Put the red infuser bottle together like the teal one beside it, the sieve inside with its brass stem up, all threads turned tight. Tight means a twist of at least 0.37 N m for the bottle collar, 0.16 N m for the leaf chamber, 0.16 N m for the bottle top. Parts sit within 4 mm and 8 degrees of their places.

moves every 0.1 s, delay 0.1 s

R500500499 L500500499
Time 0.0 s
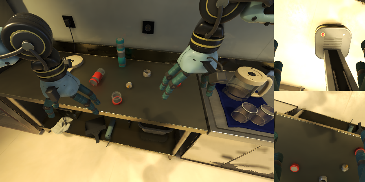C546 R536566313500600500400500490112t519434631i519566631m481566631r481434631e602512273 L452579305500600500599500510111t519566631i519434631m481434631r481566631e388536265

B503501498
B512504493
B523507486
B535511480
B544514475
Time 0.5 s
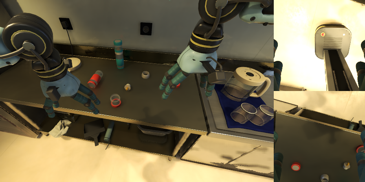C545 R536563317500600500400500492112t519434631i519566631m481566631r481434631e600509276 L451576311500600500600500508111t519566631i519434631m481434631r481566631e386534271

B550516471
B553516469
B554516468
B552515470
B546514473
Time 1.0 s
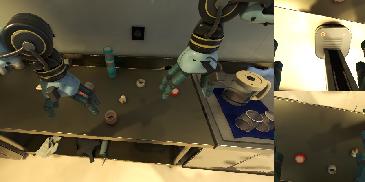C546 R539565317500600500400500491112t519434631i519566631m481566631r481434631e605511274 L454579310500600500600500509111t519566631i519434631m481434631r481566631e391536266

B539512477
B529509482
L501498496 B518505489
hold
hold
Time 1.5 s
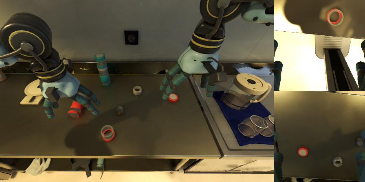C546 R537569314500600500400500492112t519434631i519566631m481566631r481434631e603515272 L453582308500600499600500508111t519566631i519434631m481434631r481566631e388539268

hold
hold
hold
hold
hold
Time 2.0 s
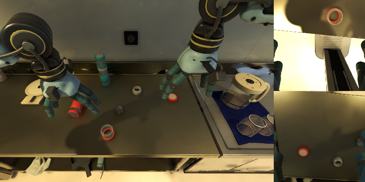C547 R536564315500600500400500490112t519434631i519566631m481566631r481434631e601510275 L452577308500600500599500510111t519566631i519434631m481434631r481566631e387534268

hold
L496504504t500498500i500502500m500502500r500497500
L490510514500501500500t500488500i500512500m500512500r500488500
L480520530500502500500t500488500i500512500m500512500r500488500
L471529542500502500500t500489500i500511500m500511500r500489500
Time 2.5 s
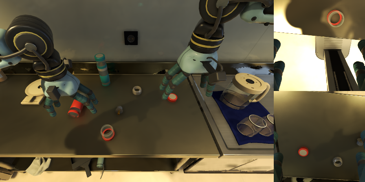C547 R536563315500600500400500490112t519434631i519566631m481566631r481434631e601510275 L450579310500600500600500509102t519559632i519441632m481441632r481559632e387535268

L464537551501503500500t500497501i500504501m500505501r500495501
L461541554501503500500t500486501i500521501m500521501r500479501
L460544556501503501500t500496500i500506501m500506501r500494501
L461546556501503501500t500485499i500523499m500523499r500477499e511516517
L462548555502504501500t500505499i500493498m500493498r500507498e514516519
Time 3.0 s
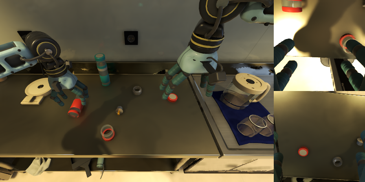C547 R536563315500600500400500490112t519434631i519566631m481566631r481434631e602510275 L435595332501600498600499505072t519545632i519457633m481457633r481543633e388542271

L463550553502504501500r500510498e518517522
L466553549
L470553543502503501500
L479546530
L487536518r500501500
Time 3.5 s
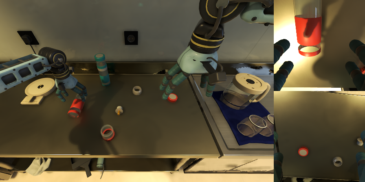C547 R536564315500600500400500490112t519434631i519566631m481566631r481434631e602510275 L421617353500600498600500501082t519550631i519451631m481451631r481549631e396550280

L494521507
L498510502
hold
hold
hold
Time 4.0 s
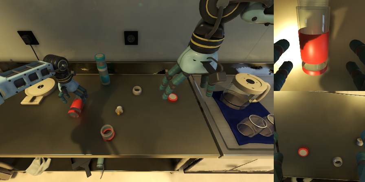C547 R536564315500600500400500490112t519434631i519566631m481566631r481434631e602510274 L418624356500600500600500500083t519550631i519450631m481451631r481550631e399555283

hold
hold
L500498498
hold
L501498498
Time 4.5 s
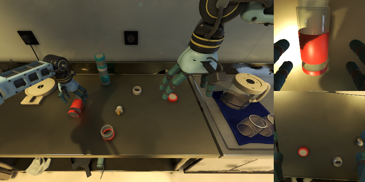C547 R536564315500600500400500490112t519434631i519566631m481566631r481434631e602510274 L418624356500600500600500500083t519550631i519450631m481451631r481550631e399555283

hold
hold
hold
L498505500t500496500i500506500m500506500r500495500
L496513502
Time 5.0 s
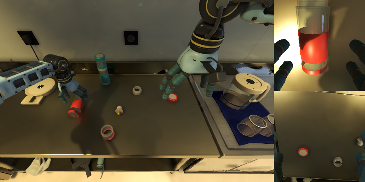C547 R536564315500600500400500490112t519434631i519566631m481566631r481434631e602510274 L418624356500600500600500500083t519550631i519450631m481451631r481550631e399554283

L495524503t500496500r500495500
L494531505t500496500i500505500m500506500r500495500
L495530504t500496500i500505500m500505500r500495500
L496524502501499500500t500496500i500505500m500505500r500495500
L499514500t500496500i500505500m500505500r500495500
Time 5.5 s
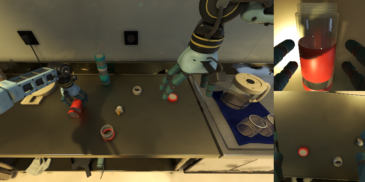C547 R536564315500600500400500490112t519434631i519566631m481566631r481434631e602510274 L416634358500600500600500500068t519543631i519459631m481459631r481542631e402559285

Lt500496500i500505500m500505500r500495500
Lt500495500i500505500m500505500r500495500
Lt500495500i500505500m500505500r500495500
Lt500495500i500505500m500505500r500495500
Lt500499500i500505500m500501500r500501500
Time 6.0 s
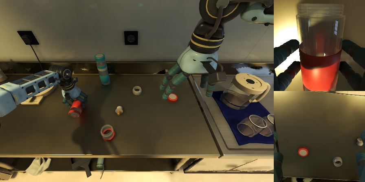C547 R536564315500600500400500490112t519434631i519566631m481566631r481434631e602510275 L416637358500600500600500501055t519537631i519465631m481465631r481537631e403561285

Lt500494499i500509499m500510499r500490499
Lt500482496i500527493m500527493r500472493
L500495499t500471491i500541484m500542484r500457484
L500486499t500469490i500544480m500544480r500455481
L506471499501501500500m500544480
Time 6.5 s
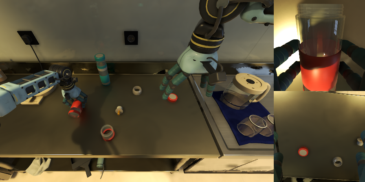C547 R536564315500600500400500490112t519434631i519566631m481566631r481434631e602510274 L416637358500600500600500501050t519534630i519467631m481467631r481534631e403561285

L516454498504502500500t500471491
L532446498511506499500i500544480
L548447498521512499500
L562455498529517497500
L571464497534519495500e481488482
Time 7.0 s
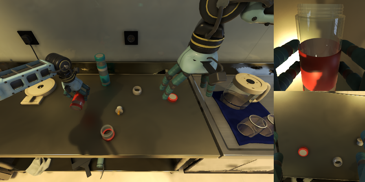C547 R536564315500600500400500490112t519434631i519566631m481566631r481434631e602510274 L427618358501599516600501492050t519534630i519467631m481467631r481534631e397553281

L576472497535520492500
L579479497534520490500
L580484498534521488500
L581488498533521486500
L581491498533521483500
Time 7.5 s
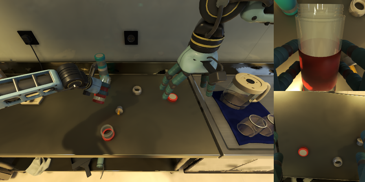C547 R536563315500600500400500490112t519434631i519566631m481566631r481434631e602510275 L459608360521578559594501465050t519534630i519467631m481467631r481534631e391551276

L581492497532521481500
L577495497529520481500
L569497497525519483500e522567499
L560499498521516484500e530586487
L556501499520515483500e541594478
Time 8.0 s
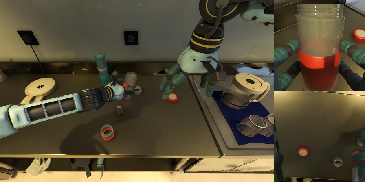C547 R536563315500600500400500490112t519434631i519566631m481566631r481434631e602510275 L492604360555541573580500440050t519534630i519467631m481467631r481534631e397568279

L557503502521514480500e553585478
L555504502520513480500e555563484
L546504501517511483500e547539492
L532503500511507488500
L516502499506504493500
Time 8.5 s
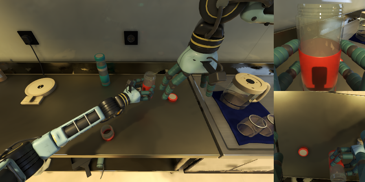C547 R536564315500600500400500490112t519434631i519566631m481566631r481434631e601510275 L515604361575505566566500425050t519534630i519467631m481467631r481534631e415598273

L506501499503501497500
hold
hold
hold
hold
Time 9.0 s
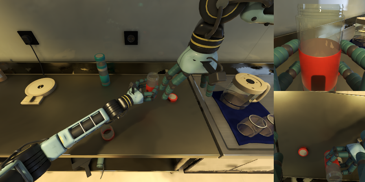C547 R536564315500600500400500490112t519434631i519566631m481566631r481434631e601510275 L518605361576500564564500424050t519534630i519467631m481467631r481534631e420601272

B500501507
B499504519
B498508534
B497511548
B496513560
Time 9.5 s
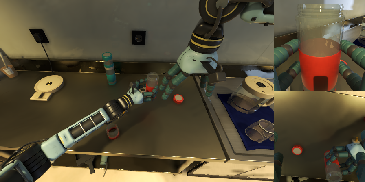C546 R534564313500600500401500490112t519434631i519566631m481566631r481434631e601510272 L515605359576500565565500424050t519534630i519467631m481467631r481534631e419601271

B495514568
B495516573
B495516575
B495516574
B495515570
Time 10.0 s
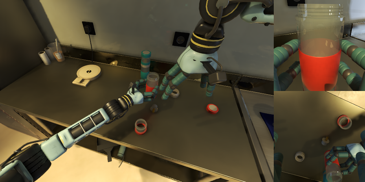C546 R534564314500600500401500488112t519434631i519566631m481566631r481434631e602510273 L514605359575500566566500425050t519534630i519467631m481467631r481534631e421601271

B496513562
B497511551
B498508539
B498505524
B499502510
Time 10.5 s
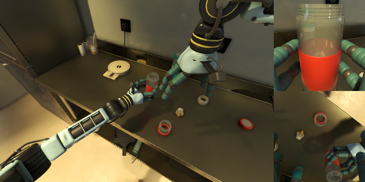C546 R538565314500600500400500492112t519434631i519566631m481566631r481434631e603511273 L519606360577500564564500423050t519534630i519467631m481467631r481534631e421602273

hold
hold
hold
hold
hold
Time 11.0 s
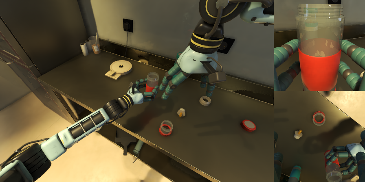C546 R538565313500600500400500491112t519434631i519566631m481566631r481434631e602511273 L519606359577500564564500423050t519534630i519467631m481467631r481534631e421602271

hold
hold
hold
R501499500
R505497503501500500500
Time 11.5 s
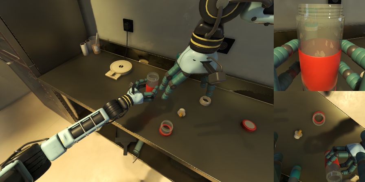C546 R538565313500600500400500491112t519434631i519566631m481566631r481434631e603511273 L519606359577500564564500423050t519534630i519467631m481467631r481534631e421602271

R513494510503501501500e506501493
R525490518505501502500e511501487
R538487525506502503500e516503481
R552484530508502504500e520506476
R566483533509502505500e524511471
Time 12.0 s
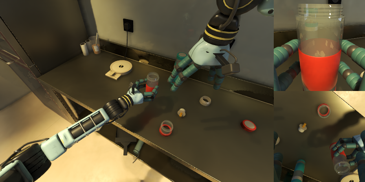C546 R545562319498600504400498492112t519434631i519566631m481566631r481434631e606512269 L519606359577500564564500423050t519534630i519467631m481467631r481534631e421602271

R580483532511501505500e527516467
R592488529511499506500e529523466
R601497523512498506500e529530466
R605510517511495506500e528538469
R602526511510492506500e526546475
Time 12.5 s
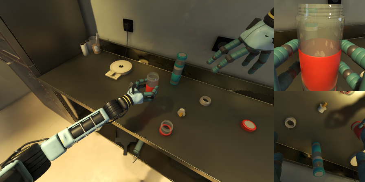C546 R583557334486597519401488491112t519434631i519566631m481566631r481434631e618520255 L519606359577500564564500423050t519534630i519467631m481467631r481534631e421602271

R594543507508488505500e522551483
R579560506507484504500e517555493
R560574507506478503500e512557503
R538584510505472501500e506556516
R516588515504467499500e499554526 Le501499501
